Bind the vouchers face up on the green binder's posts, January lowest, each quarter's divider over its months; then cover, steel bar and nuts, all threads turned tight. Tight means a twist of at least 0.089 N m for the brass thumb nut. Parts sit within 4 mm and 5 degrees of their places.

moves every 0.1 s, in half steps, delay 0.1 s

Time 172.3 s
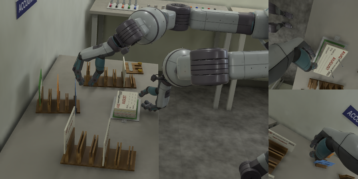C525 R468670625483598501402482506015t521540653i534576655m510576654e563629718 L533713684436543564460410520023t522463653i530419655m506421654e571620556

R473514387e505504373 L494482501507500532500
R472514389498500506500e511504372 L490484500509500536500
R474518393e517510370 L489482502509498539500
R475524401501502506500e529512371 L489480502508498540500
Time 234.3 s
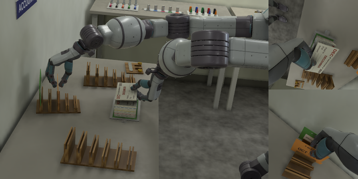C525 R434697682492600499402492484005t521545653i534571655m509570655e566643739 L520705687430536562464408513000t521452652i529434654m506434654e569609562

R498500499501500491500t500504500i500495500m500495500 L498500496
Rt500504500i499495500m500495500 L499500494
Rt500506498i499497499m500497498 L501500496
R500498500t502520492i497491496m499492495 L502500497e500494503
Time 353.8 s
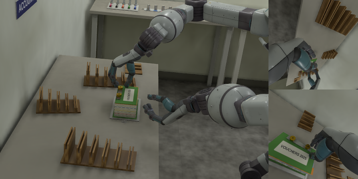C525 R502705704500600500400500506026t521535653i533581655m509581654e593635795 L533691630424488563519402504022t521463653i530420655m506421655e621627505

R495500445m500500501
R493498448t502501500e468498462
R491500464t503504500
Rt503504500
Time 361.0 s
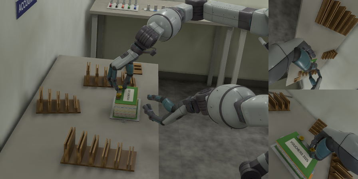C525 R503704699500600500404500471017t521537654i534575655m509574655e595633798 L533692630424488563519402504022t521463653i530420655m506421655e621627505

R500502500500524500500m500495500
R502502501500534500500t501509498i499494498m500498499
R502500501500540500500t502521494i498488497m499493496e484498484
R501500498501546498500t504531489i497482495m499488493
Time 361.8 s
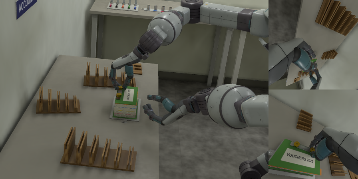C525 R504705699500600499408500540010t516541653i535572655m509571654e585636785 L533692630424488563519402504022t521463653i530420655m506421655e621627505

R502500501503548500500t513531488i496485493m499486493
hold
R500498500t516529489i495483493m500489494
hold
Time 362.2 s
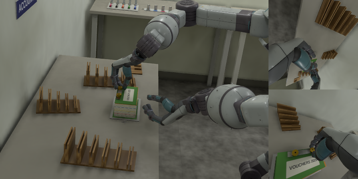C525 R504705699499600500423500564007t513543652i535573655m508568652e582637780 L533692630424488563519402504022t521463653i530420655m506421655e620627505

hold
Rt516529489i496481492m499491495
Rt513522493i497485495m499493497
R498500499t504508498i499495498m500498499
R497502498500498500500t499500500i500501500m501500500
R497502498500496500500t500499500m500501500
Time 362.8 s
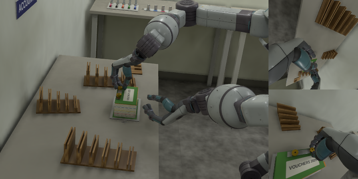C525 R504705699499600500422499563010t513541652i535574655m509569653e582637780 L533692630424488563519402504022t521463653i530420655m506421655e621627505

R500502497500490500500i499501500
R500502497500482500500t501500500i499501500m500501500
R500502497500468500500t501498500i500503500m500503500
R498500499498444499500t504494500i500507499m501510500e530488544
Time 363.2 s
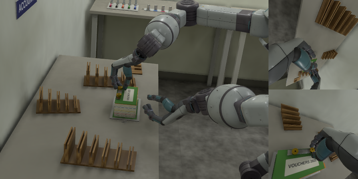C525 R504705699499600501415499553013t513539652i534576655m509569652e584637783 L533692630424488563519402504022t521463653i530420655m506421655e621627505

R498500499498420499500t507491500i500510499m500516501
R498500499498408499500t506494501i500506500m500516502e549486562
R500500500497406500500t504498501m500506502
R500498500497418500500i500499500m500499501
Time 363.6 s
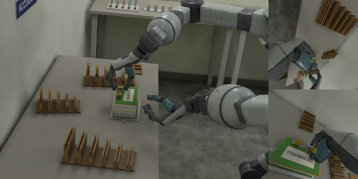C525 R503705698500600501400500498033t520532653i534584655m509586654e592634794 L533691630424488563519402504022t521463653i530420655m506421655e621627505

R499500502497436500500e530490534
R497498500497462500500t501501500
hold
hold
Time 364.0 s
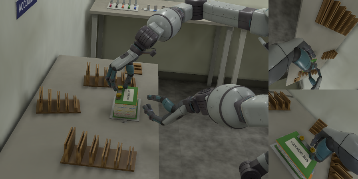C525 R503705698500600501405500468029t521533653i534583654m509583654e595633798 L533692630424488563519402504022t521463653i530420655m506421655e621627505

hold
Rt500501500i500499500m500498500
R500502500500502500500t500505500i500496500m500495500
R500502500500504500500m500495500
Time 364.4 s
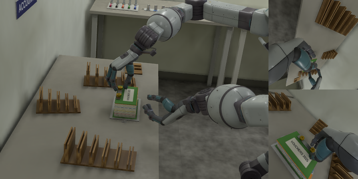C525 R503705699500600500405500469027t521534653i534582654m509581655e595633798 L533692630424488563519402504022t521463653i530420655m506421655e621627505

R501502498500504500500t500504500i500496500m500495500
R500500500500504500500t500501500i500496500m500495500
R500500500500508500500t500499500i500496500m500495500
R500500500500516500500i500496500m500495500
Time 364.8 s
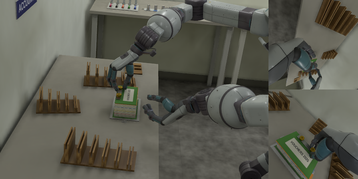C525 R503705699500600500404500473018t521537653i534577654m509574655e595633798 L533692630424488563519402504022t521463653i530420655m506421655e621627505

R500500500500526500500i500495500m500495500
R500500500500530500500i500495500m500499500
R502500501500534500500t501507498i499498499m500497498
R503500500501550498500t502519495i498494497m499492496e475502473
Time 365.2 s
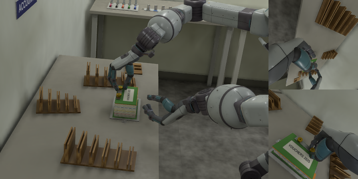C525 R503705698500600499400500492016t521536653i534573655m509572655e593635796 L533692630424488563519402504022t521463653i530420655m506421655e621627505

R503500500503568500500t503529490i497488495m499486493
R501500498502570501500t504530490i497486495m498485493e461502452
R500500500502558501500t506529490i497486495m499484493
R500500500503534500500m498482492
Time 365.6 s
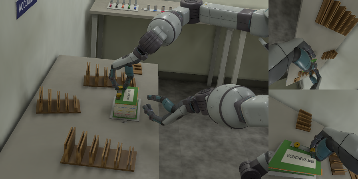C525 R503705698499600499406499534012t515540652i533571653m509574655e587635788 L533692630424488563519402504022t521463653i530420655m506421655e621627505

Rt511529490i498489496m498481491
R500500503501504498500t512530489i498490496
hold
R502500504t514530489m499480489
hold
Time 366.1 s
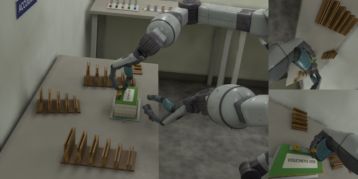C525 R503705698499600501408499539012t514540652i533570653m509574656e586636786 L533692630424488563519402504022t521463653i530420655m506421655e621627505

R500500503500504497500t507515496i499495498m499489495
Rt499500500i500499500m498500500
Rt499499500i499500500m498501501
Rt500499500m499501500
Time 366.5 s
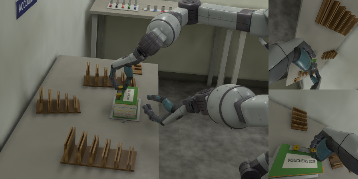C525 R503705698499600501408499540015t513538652i534572654m509575656e586636786 L533692630424488563519402504022t521463653i530420655m506421655e621627505

R500498503i499500500m499501500
R500492503t501499500i500501500m500502500
R502480501500496500500t501495500i500505500m500506500
R501468496500492500500t505492500i500510499m500509499
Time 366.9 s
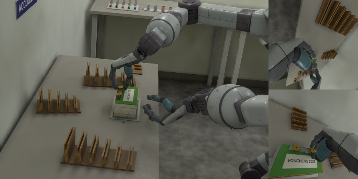C525 R504703698500600500408500540019t514536652i533574654m509578656e586635786 L533692630424488563519402504022t521463653i530420655m506421655e620627505

R499468487500484500500t505495501i500510500m500506499
R497482473500472500500t505499501i501506501e502486504
R496496465498462499500t503501501e502490504
R497500463498458499500
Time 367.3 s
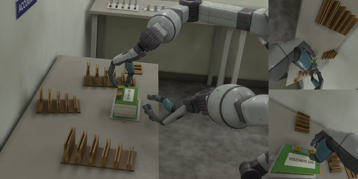C525 R503699694500600501403500523031t520532653i534583655m509584655e586632787 L533692630424488563519402504022t521463653i530420655m506421655e621627505

R497500463498458499500
R497500463499460502500t501501500
R497500463499460502500
R497500463497458500500e500496500
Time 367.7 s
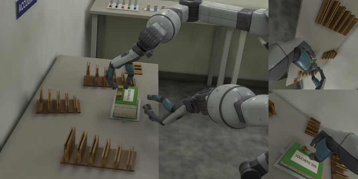C525 R503699687500600501400500495031t521533654i534583655m509584655e586633787 L533692630424488563519402504022t521463653i530420655m506421655e621627505

R497502463498460499500
R497504466498464499500
R499512474500472500500
R498522489
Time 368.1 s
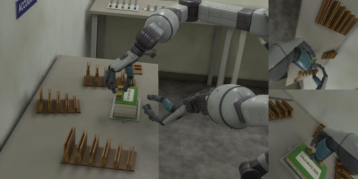C525 R502700680500600501404500471030t521533654i534583655m509584655e585633786 L533692630424488563519402504022t521463653i530420655m506421655e621627505

R500528497497494500500
R500526500
R502516501
hold
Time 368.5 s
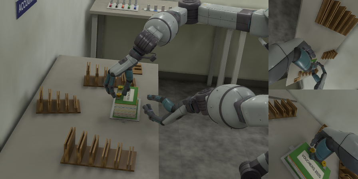C525 R502705680500600500405500468030t521533654i534583655m509584655e585636786 L533692630424488563519402504022t521463653i530420655m506421655e621627505

hold
hold
R500500500500502500500t500505500i500496500m500495500
Rt500506500i500494500m500494500
R500500500500504500500t500506500i500494500m500494500
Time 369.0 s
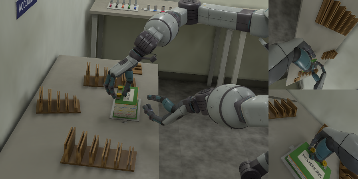C525 R502705680500600500405500469026t521535654i534581655m509582655e586636786 L533692630424488563519402504022t521463653i530420655m506421655e621627505

Rt500506500i500494500m500494500
R500500500500506500500t500500499i500494500m500494500
R498500499500508500500i500494499m500494499e496496495
R498502499500516500500i499498499m500497499e493494490
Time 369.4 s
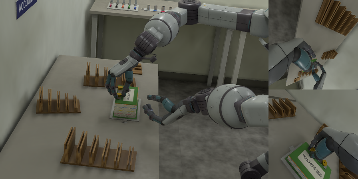C525 R502705680500600499404500472017t521537654i534575655m509574655e585636785 L533692630424488563519402504022t521463653i530420655m506421655e621627505

R500500500502524501500t502515497i498494498m500495497
R502500501503530500500t503527492i498491496m499491495
R500500500501534498500t504535488i498486495m499486493
R500500500500552500500i497485495
